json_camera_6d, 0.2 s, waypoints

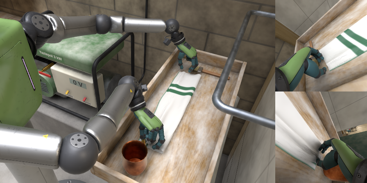R 42 187 839, -13 94 32, 89 25 -38, 29, tips 15 28 123, 23 74 125, 6 70 124, -10 40 63, -21 40 56. L 244 -120 1171, -1 75 67, -89 -31 33, 27, tips 16 -27 124, 24 -71 125, 6 -68 124, -10 -40 64, -21 -39 59. Camera 1627, 1 -74 -67
{"right": {"position": [0.042, 0.187, 0.839], "rotation": [0.440, -0.235, 0.867, 0.889, 0.253, -0.383], "gripper": 0.029, "thumb": [0.015, 0.028, 0.123], "index": [0.023, 0.074, 0.125], "middle": [0.006, 0.070, 0.124], "ring": [-0.010, 0.040, 0.063], "little": [-0.021, 0.040, 0.056]}, "left": {"position": [0.244, -0.120, 1.171], "rotation": [-0.451, 0.591, -0.669, -0.892, -0.306, 0.331], "gripper": 0.027, "thumb": [0.016, -0.027, 0.124], "index": [0.024, -0.071, 0.125], "middle": [0.006, -0.068, 0.124], "ring": [-0.010, -0.040, 0.064], "little": [-0.021, -0.039, 0.059]}}

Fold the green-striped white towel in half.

{"right": {"position": [0.041, 0.179, 0.831], "rotation": [0.439, -0.202, 0.875, 0.887, 0.250, -0.387], "gripper": 0.030, "thumb": [0.016, 0.027, 0.124], "index": [0.024, 0.072, 0.125], "middle": [0.006, 0.069, 0.125], "ring": [-0.010, 0.041, 0.060], "little": [-0.021, 0.040, 0.055]}, "left": {"position": [0.245, -0.127, 1.157], "rotation": [-0.287, 0.634, -0.718, -0.958, -0.200, 0.206], "gripper": 0.036, "thumb": [0.015, -0.021, 0.124], "index": [0.024, -0.072, 0.125], "middle": [0.006, -0.072, 0.125], "ring": [-0.010, -0.040, 0.066], "little": [-0.021, -0.040, 0.059]}}
